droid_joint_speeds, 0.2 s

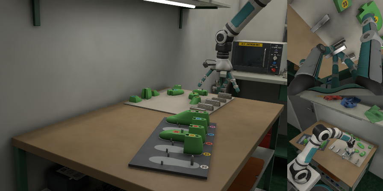R joints 15 39 98 0 43 74, 601 -148 87, 0 0 -100, 1 -100 0, 12, tips 0 -13 146, 98 -32 141, 8 12 146, -7 12 147, -100 -32 140. Torso joints 743. Base. Camera 136 1314 385, 52 -82 -23, -84 -54 3

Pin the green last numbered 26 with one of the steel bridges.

[-0.41, -0.32, 0.32, 0.00, -0.01, 0.25, 1.00, 0.000, 0.000, 0.000, 0.000, 0.000, 0.000, 0.000, 0.000, 0.000, 0.000, 0.000, 0.000, 0.000, 0.000, 0.000, 0.000, 0.000, 0.000, 0.00]
